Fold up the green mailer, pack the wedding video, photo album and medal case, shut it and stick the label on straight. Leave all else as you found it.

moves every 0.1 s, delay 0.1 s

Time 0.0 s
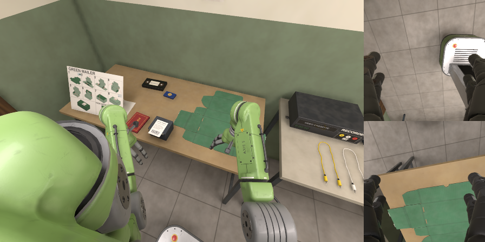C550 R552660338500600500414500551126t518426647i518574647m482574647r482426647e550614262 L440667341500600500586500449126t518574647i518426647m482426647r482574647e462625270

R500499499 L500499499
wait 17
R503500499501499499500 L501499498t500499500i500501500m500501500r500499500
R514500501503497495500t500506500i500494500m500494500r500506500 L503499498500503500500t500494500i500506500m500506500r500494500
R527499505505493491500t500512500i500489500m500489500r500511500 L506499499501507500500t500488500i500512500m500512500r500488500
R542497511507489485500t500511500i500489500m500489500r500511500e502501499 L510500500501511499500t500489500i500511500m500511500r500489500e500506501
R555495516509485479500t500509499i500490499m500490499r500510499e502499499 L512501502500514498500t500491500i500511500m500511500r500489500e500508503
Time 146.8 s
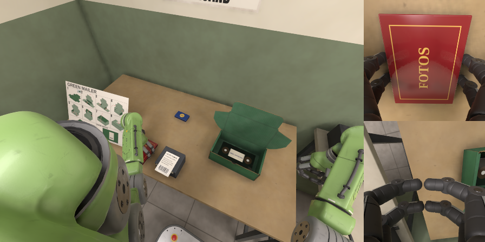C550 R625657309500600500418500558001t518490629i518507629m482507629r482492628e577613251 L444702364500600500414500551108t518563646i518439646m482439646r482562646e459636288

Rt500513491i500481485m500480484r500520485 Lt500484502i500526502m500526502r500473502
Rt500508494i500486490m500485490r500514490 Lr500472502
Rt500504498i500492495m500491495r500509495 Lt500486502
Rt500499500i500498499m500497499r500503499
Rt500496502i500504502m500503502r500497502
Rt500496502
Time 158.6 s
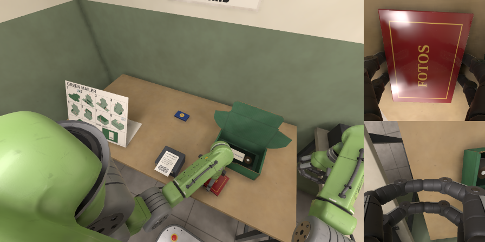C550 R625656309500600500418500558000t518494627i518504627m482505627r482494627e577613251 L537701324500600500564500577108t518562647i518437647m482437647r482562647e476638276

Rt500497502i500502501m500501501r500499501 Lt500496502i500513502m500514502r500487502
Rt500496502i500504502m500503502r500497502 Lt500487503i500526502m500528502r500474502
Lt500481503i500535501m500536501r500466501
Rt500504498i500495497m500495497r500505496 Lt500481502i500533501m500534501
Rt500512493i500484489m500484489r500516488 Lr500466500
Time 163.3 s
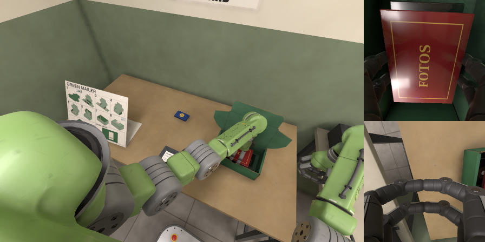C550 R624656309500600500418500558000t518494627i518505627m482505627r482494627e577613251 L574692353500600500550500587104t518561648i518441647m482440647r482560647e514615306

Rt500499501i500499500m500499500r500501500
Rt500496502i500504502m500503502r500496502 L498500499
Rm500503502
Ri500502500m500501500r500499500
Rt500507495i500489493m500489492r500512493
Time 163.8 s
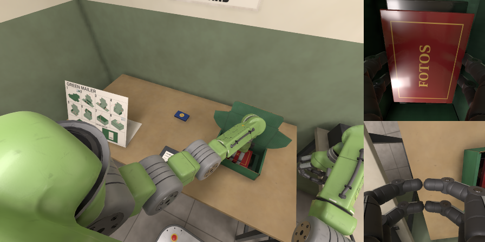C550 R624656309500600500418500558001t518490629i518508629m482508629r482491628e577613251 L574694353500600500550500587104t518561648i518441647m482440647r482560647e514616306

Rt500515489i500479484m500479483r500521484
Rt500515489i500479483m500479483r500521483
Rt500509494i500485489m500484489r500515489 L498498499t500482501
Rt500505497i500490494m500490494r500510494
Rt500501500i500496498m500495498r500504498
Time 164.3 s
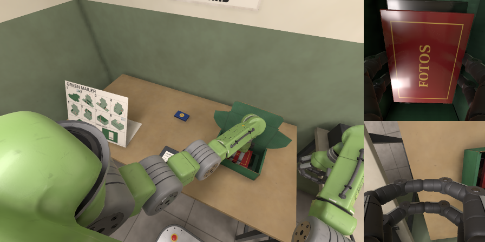C550 R624656309500600500418500558000t518494627i518504627m482505627r482494626e577613251 L573694353500600500550500587104t518561648i518441647m482440647r482560647e514616305

Rt500497502i500502502m500501501r500498502
Rt500496502i500504502m500503502r500497502 L499499499t500485502i500529501m500530501r500467501
Lt500493502i500513502m500513502r500485502
Rt500504498i500495497m500495497r500505497 Lt500501500i500499500m500499500r500501500
Rt500512493i500484489m500484489r500516489
Rt500517488i500477481m500477480r500522481 Lt500501500i500499500m500499500r500501500
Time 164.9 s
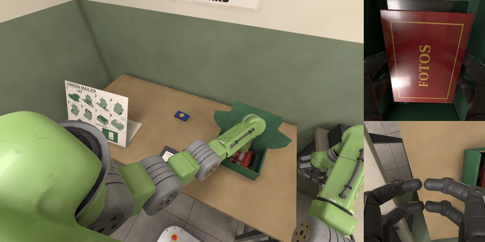C550 R624656309500600500418500558000t518491629i518507628m482507628r482493628e577613251 L574694353500600500550500587106t518562648i518440647m482439647r482561647e514616305

Rt500512492i500482487m500482486r500518487 Lt500502500i500498500m500498500r500502500
Rt500507496i500487492m500487491r500513492 Lt500503500i500497500m500497500r500503500
Rt500503498i500493496m500493496r500507496 Lt500503500r500503500
Rt500499500i500499499m500499499r500501499 Li500498500m500498500
Rt500496502i500504502m500504502r500496502 Li500498500
Rt500496502 Lt500500499m500499500
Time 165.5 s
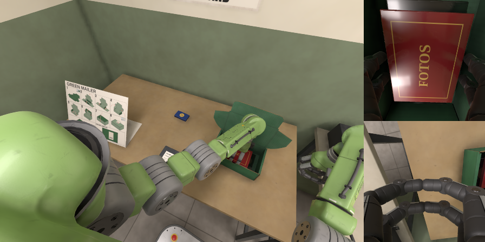C550 R624656309500600500418500558000t518492628i518505627m482506627r482494627e577613251 L574694353500600500550500587116t518567647i518435647m482435647r482566647e514616306

Rt500498501i500502501m500501501r500499501
Rt500508495i500489493m500488493r500511493
Rt500515489i500479484m500478484r500521484
Rt500515489i500479483m500478482r500522483
Rt500509494i500485489m500484488r500516489 L498495499
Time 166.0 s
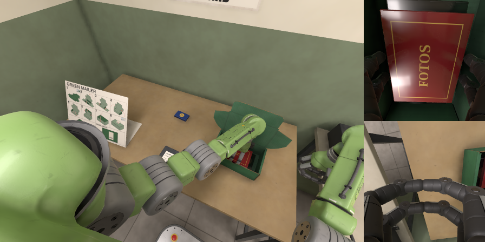C550 R624656309500600500418500558000t518494627i518504627m482505627r482494627e577613251 L574694353500600500550500587117t518567647i518434647m482434647r482566647e514616306

Rt500505497i500490494m500490493r500511494 L498488499
Rt500501500i500496498m500495498r500505498 L498481499
Rt500497502i500503501m500502501r500499501 L499476499
Rt500496502i500504502m500503502r500497502 L499472500
L499469500
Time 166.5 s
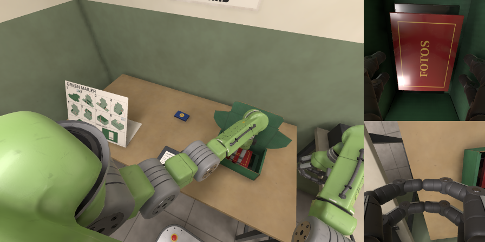C550 R624656309500600500418500558000t518491628i518506628m482507628r482493628e577613251 L574685353500600501550499587117t518567647i518434647m482434647r482566647e513615305

Rt500504498i500495497m500495496r500505497 L499470499
Rt500512493i500484489m500484488r500516489 L498476499
Rt500517488i500477482m500477481r500523481 L498485499
Rt500512492i500482487m500481486r500519486
Rt500507495i500487491m500487491r500513491
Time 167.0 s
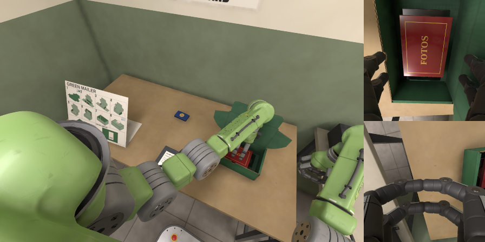C550 R624656309500600500418500558000t518494627i518505627m482505627r482494627e577613251 L573673353500600501549499587117t518567647i518434647m482434647r482566647e512612304

Rt500503498i500493496m500493496r500507496
Rt500499501i500499500m500499500r500501500 L499499500t500501500i500499500m500499500r500501500
R497498496501500499500t500496502i500504502m500503502r500496502 L494499502500497500500t500506500i500493500m500493500r500507500
R494496491503500497500m500503502 L486501506500492500500t500507500i500492500m500492500r500508500
R490494485505500496500i500502500m500501500r500499500 L476503512500486500500m500495500r500505500
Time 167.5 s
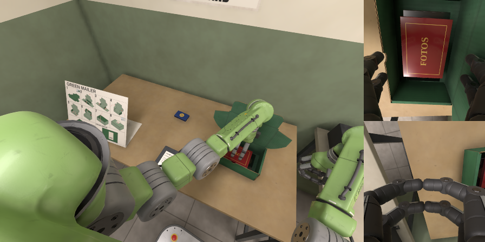C550 R624656308501600501418500558000t518491629i518506628m482507628r482492628e576613250 L572673353500600500546500589126t518571647i518429647m482429647r482571647e512612304

R487493480506500495500t500507495i500489493m500489492r500512493 L467504517500480499500e482510505
R486493479506500494500t500515489i500479484m500479483r500521484 L460505521500475499500r500503499e479511506
R487493480506500495500t500515489i500479483m500479483r500521483 L455506524500472500500e478509507
R490494484505500496500t500510494i500485489m500484489r500515489 L453506525500471500500r500503499e478507507
R493496489503500497500t500505497i500490494m500489494r500510494 L453507525500471500500e478506507
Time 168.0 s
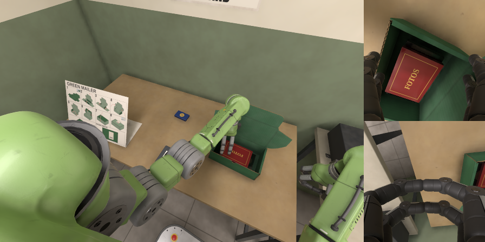C550 R619652298511599513418501558000t518494627i518504627m482506627r482494626e566620237 L553676365501600500505500600126t518574646i518426647m482426647r482574647e502617307

R496498493501500498500t500501500i500496498m500495498r500504498 L454507525500470501500r500500499e480504508
R498499497t500497502i500502502m500501502r500498502 L454508525500470501500r500499500e481504509
Rt500496502i500504502m500503502r500497502 L458506523500474500500
L463505519500477500500
Rt500504498i500495497m500495496r500505497 L471503514501482501500
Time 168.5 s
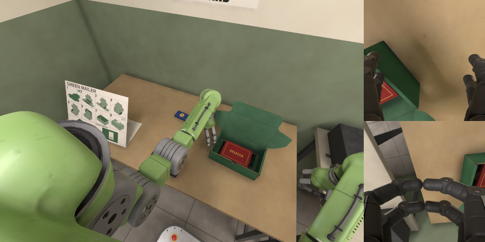C550 R617651296513598515418502558001t518490629i518507629m482507629r482492628e563622233 L529680378501600500453501588126t518574646i518426647m482426647r482574646e490620311

Rt500512493i500484489m500484488r500516489 L480502509501488501500
Rt500517488i500477481m500477481r500522481 L489500505500494500500
Rt500512491i500482486m500481485r500519485 L496500501500498500500
Rt500507495i500487491m500487491r500513491
Rt500503498i500493496m500493496r500507496 L500499499
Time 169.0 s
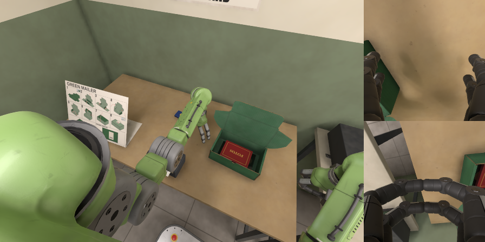C550 R617651296513598515418503558000t518494627i518505627m482505627r482494627e563622233 L521682382500600500439500579126t518574646i518426647m482426647r482574646e487620313

Rt500499501i500499500m500499500r500501500
Rt500496502i500504502m500504502r500497502
Rt500496502 L500499499
Rt500498500i500502500m500501500r500499500 L501499499
R499499499t500508495i500489493m500489493r500511493
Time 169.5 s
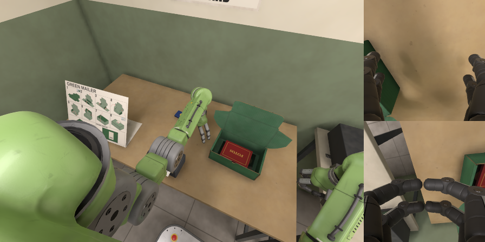C550 R617651296513598515418503558002t518490629i518508629m482508628r482492629e563622233 L521681382500600500439500580126t518574646i518426647m482426647r482574646e487620313

Rt500515489i500479484m500479484r500521484
Rt500515490i500479484m500478483r500521483
Rt500509494i500485490m500484489r500516489
Rt500505497i500490494m500490494r500511493 B502501500
Rt500501500i500496498m500495498r500505498 B509508500
Rt500497502i500502501m500501501r500499501 B520519500
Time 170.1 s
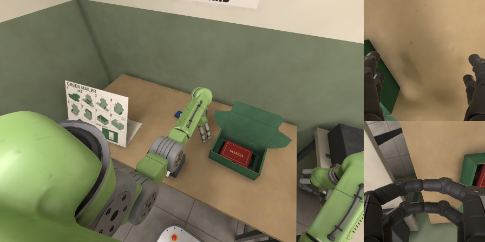C550 R617651296513598515418502558000t518494627i518504627m482505627r482494627e563622233 L522681382500600500439500580126t518574646i518426647m482426647r482574646e487620313

R498500503500500500500t500496502i500504502m500503502r500497502 B530528500
B536533500
Rt500504498i500495497m500495497r500505496 B537533500
Rt500512493i500484489m500484489r500516488 B531528500
Rt500517488i500477481m500478481r500523481 B520519500
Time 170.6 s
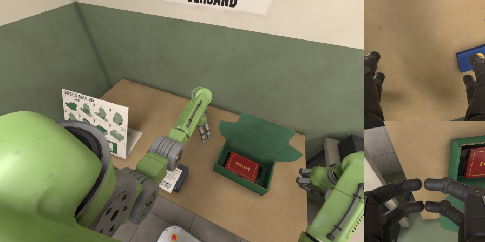C550 R617651296513598515418502558000t518491629i518507628m482507628r482492628e563622232 L522682382500600500439500579126t518574646i518426647m482426647r482574646e487619313

Rt500512492i500482487m500482486r500519486
Rt500507495i500487491m500487491r500513491
Rt500503498i500493496m500493496r500507496
R501500498t500499501i500499500m500499500r500501500
Rt500496502i500504502m500503502r500496502
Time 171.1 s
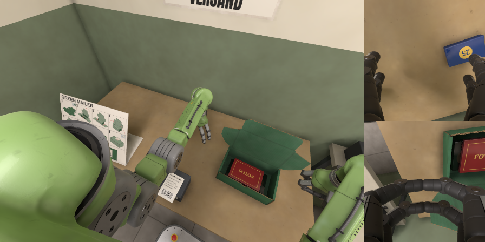C550 R617651296513598516418502558000t518494627i518505627m482505627r482494627e563622233 L522680382500600501439500580126t518574646i518426647m482426647r482574646e487620313

Rm500503502
hold
Rt500507496i500490494m500490494r500511494
Rt500514490i500480485m500479484r500521485
Rt500516489i500478482m500477481r500523482
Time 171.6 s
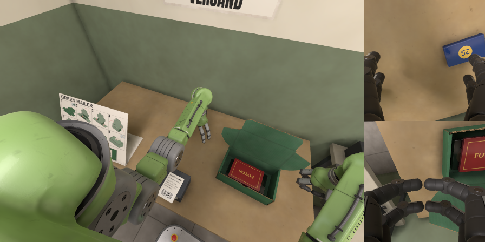C550 R617651295513598515418502558000t518492628i518506628m482506628r482493627e563622231 L521682382500600500439500580126t518574646i518426647m482426647r482574646e487620312

Rt500510494i500484489m500483488r500516489 L499499500500499500500
R502500500t500505496i500490493m500489492r500511493 L495500506500496500500
R503501500t500501499i500495497m500495497r500506497 L489499513500493500500
Rt500497502i500502501m500501501r500499501 L483498519500489500500
Rt500496502i500504502m500503502r500497502 L478497524500485500500
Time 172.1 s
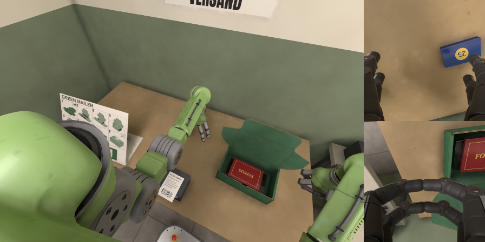C550 R618652296513598515418502558000t518493627i518504627m482505627r482494627e563622233 L519681385500600500435500576126t518574646i518426647m482426647r482574646e486619315

R499499498 L476498525501483500500
Rt500503498i500496498m500496497r500504498 L477501524501484500500
Rt500511493i500485490m500484489r500515490 L482510519500488500500
Rt500517488i500477481m500477480r500523481 L488517513500492500500
Rt500512492i500482486m500481485r500519485 L494518506501496501500
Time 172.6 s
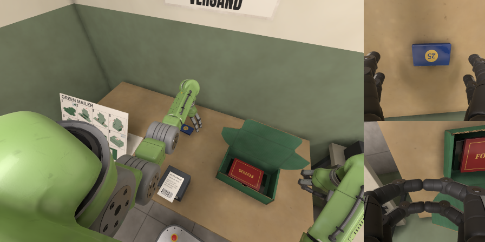C550 R618651296513598515418502558000t518493627i518504627m482506627r482494627e564622233 L508683398500600499417501555126t518574646i518426647m482426647r482574646e483613325

Rt500508495i500487491m500485490r500514490 L499513501
Rt500503498i500492495m500492495r500508495 L500506498501500500500
R500499498t500499500i500498499m500498499r500502499
Rt500496502i500504502m500503502r500497502
Rt500496502r500496502
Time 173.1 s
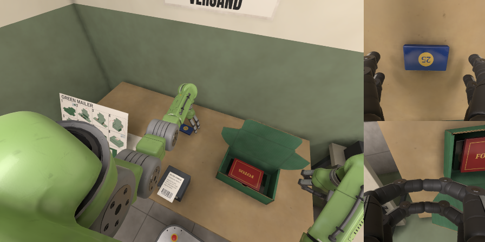C550 R618652296513598515418502558000t518493627i518504627m482506627r482494627e563622233 L506689400500600500415500552126t518574646i518426647m482426647r482574646e483613327

Rt500498501
Rt500507496i500490494m500490493r500510493
R500500500t500515490i500480485m500480484r500521485 L500499499
Rt500516489i500478482m500478482r500523482
Rt500510494i500485489m500483489r500516489
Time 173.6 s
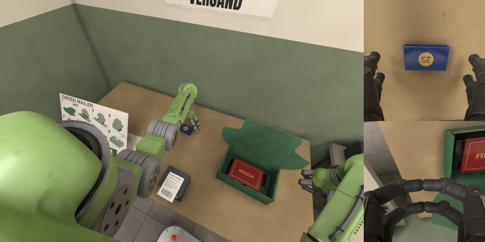C550 R618652296513598515418502558000t518493627i518504627m482505627r482494626e564622233 L507689400500600500415500552126t518574646i518426647m482426647r482574646e483613327

Rt500505497i500490494m500489493r500511494
Rt500501499i500495497m500494497r500505497
Rt500497502i500502501m500500501r500499501 Lt500499500i500501500r500499500
Rt500496502i500504502m500503502r500497502 L500503500t500493500i500507500m500506500r500493500
L499511501t500488500i500512499m500512500r500488500
Rt500503498i500496498m500496497r500504497 L499516500t500489500i500510499m500511500r500489500
Rt500511493i500485490m500485489r500515489 L499518500t500498500i500503499m500503499r500496500
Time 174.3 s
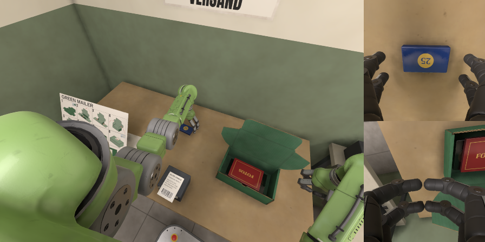C550 R618652296513598515418502558002t518490629i518508629m482508629r482492629e564622233 L507693400500600500415500552113t518564647i518436647m482435647r482564647e483613328

Rt500517488i500477481m500477480r500523481 L500518499500500499500t500501500i500502500m500503500r500498500
Rt500512492i500482486m500482485r500518486 L500515499t500501500m500502500
Rt500508495i500487491m500487490r500513491 L500510499t500498500m500502500
Rt500503498i500492495m500492495r500508495 Li500505501m500504501r500495501
Rt500499500i500498499m500498499r500502499 L499499498t500492501i500514501m500513501r500486501
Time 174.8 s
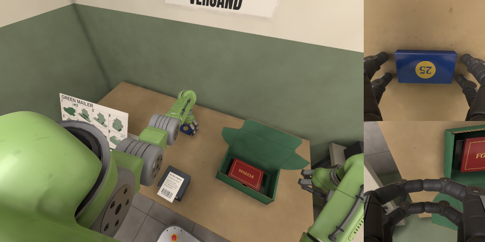C550 R618652296513598515418502558000t518494627i518504627m482505627r482494626e564622233 L507701401500600500415500552107t518562647i518439647m482440647r482561647e484611331

Rt500496502i500504502m500503502r500497502 Lt500498500i500503500m500503500r500497500
Rt500496502m500503502r500496502 Lt500501499i500498499m500497499r500502499
Lt500498499i500500499m500500499r500500499
Rt500507496i500490494m500490493r500510494 Lt500491499i500508499m500508499r500492499
Rt500515490i500480485m500479484r500521485 Lt500486500i500511500m500511500r500488500
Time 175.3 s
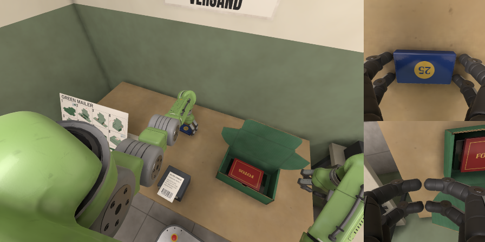C550 R618652296513598515418502558002t518489629i518508629m482508629r482491628e564622233 L506701401500600500415500552096t518558646i518445647m482445647r482554647e484612331

Rt500517489i500478482m500478482r500523482 Lt500488499i500512496m500512496r500488496
Rt500510494i500484489m500484489r500516489 Lt500500501i500506501m500506501r500494501
Rt500506497i500489494m500489494r500511494 Lt500493501i500517501m500517501r500484501
Rt500501499i500495497m500494497r500505497 Lt500485501i500527500m500527500r500473500
Rt500497501i500501501m500501501r500499501 Lt500482499i500528497m500528497r500469497
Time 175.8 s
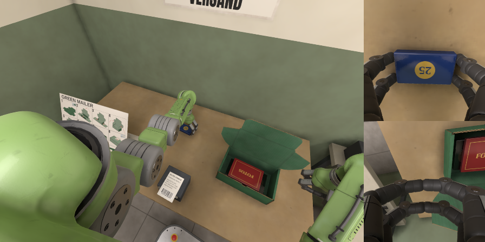C550 R618652296513598515418502558000t518494627i518504627m482505627r482494627e564622233 L506701401500600500415500552085t518552647i518451647m482450647r482551646e484612331

Rt500496502i500504502m500503502r500497502 Li500527497m500527497
hold
Rt500503499i500496498m500496498r500504498
Rt500511493i500484489m500485489r500515489
Rt501517488i500477481m500477481r500523481
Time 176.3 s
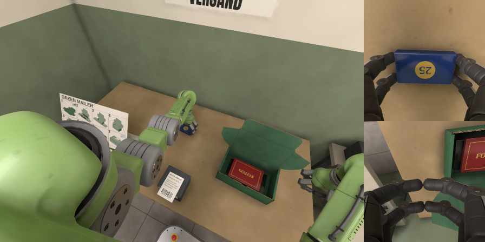C550 R618652296513598515418502558000t518492628i518505628m482506628r482493628e564622233 L506701401500600500415500552084t518551647i518451647m482451647r482551646e484612331

Rt501513491i500482486m500481485r500518486 L500495498
Rt500508495i500487491m500487491r500513491 L500489498
Rt499504498i500492495m500492495r500508496 L499482499
Rt500499500i500498499m500498499r500502499 L499477499
Rt500496502i500504502m500503502r500496502 L499478498
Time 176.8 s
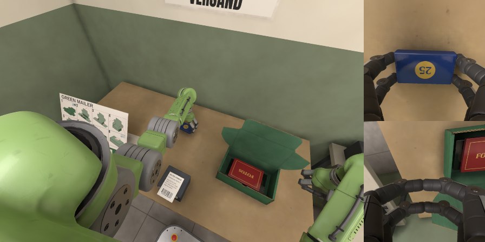C550 R618652296513598515418502558000t518493628i518504627m482506627r482494627e564622233 L506695401500600500415500552084t518551647i518451647m482451647r482551646e483612330

Rm500503502 L500483498
Rt500498501 L500489499
Rt500507495i500490493m500490493r500511493 L500495499
Rt500514490i500480484m500479484r500521485
Rt500516489i500478482m500478482r500523483
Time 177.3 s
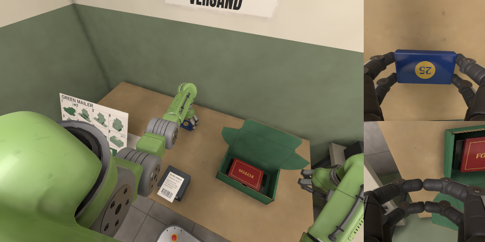C550 R618652296513598515418502558000t518493627i518504627m482506627r482494626e564622233 L506689401500600500415500552084t518551647i518451647m482451647r482551646e483612328

Rt500510494i500485489m500483488r500516489
Rt500505497i500490494m500489493r500511494 B497497500
Rt500501499i500495497m500494497r500505497 B487488500
Rt500497502i500502501m500500501r500499501 B476477500
Rt500496502i500504502m500503502r500497502 B467469499
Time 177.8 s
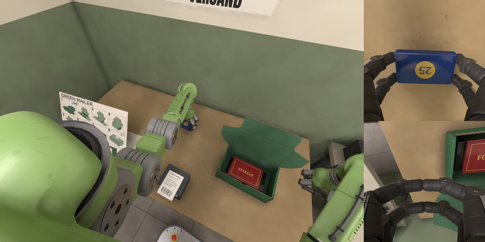C551 R618652294514598514418503558000t518493627i518504627m482506627r482494627e564622231 L507691399501600499415501552084t518551647i518451647m482451647r482551646e483612326

B463465499
Rt500503499i500496498m500496497r500504498 B464467499
Rt500511493i500485489m500484488r500515489 B472473499
Rt500517488i500477481m500477480r500523481 B483484499
Rt500514490i500480484m500480483r500520483
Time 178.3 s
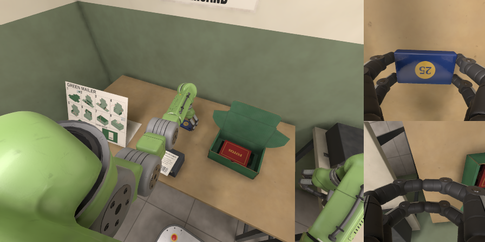C549 R618651298513598516418501558000t518493627i518504627m482506627r482494627e562622239 L506688403500600501415500552084t518551647i518451647m482451647r482551646e482612334

Rt500509494i500485490m500485489r500515489
Rt500504497i500491494m500491494r500509494
Rt500500499i500496498m500496498r500504498
Rt500496502i500503502m500503502r500497502
Rt500496502i500504502m500503502r500496502
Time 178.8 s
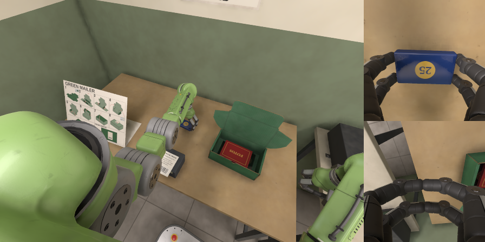C550 R618652295513598515418503558000t519492627i518504627m482506627r482494627e564622231 L507690400501600499415501552084t518551647i518451647m482451647r482551646e484612326

hold
Rt500505498i500494496m500493496r500507496
Rt500513492i500483488m500482487r500518488
Rt500517488i500477482m500477481r500523482
Rt500512492i500482487m500482486r500518487 L501498497500501500500
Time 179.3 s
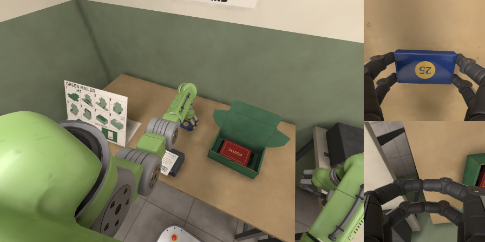C550 R618652296513598515418502558000t519494627i518505627m482505627r482494627e564622233 L507690401500600500415500552084t518551647i518451647m482451647r482551646e483612328

Rt500507496i500488492m500487491r500513492 L506493491500505500500
Rt500503498i500493496m500493496r500507496 L513489485500510500500
Rt500498501i500499500m500499500r500501500 L519486481501514500500
Rt500496502i500504502m500503502r500497502 L525484476500518500500
L530480472500522500500
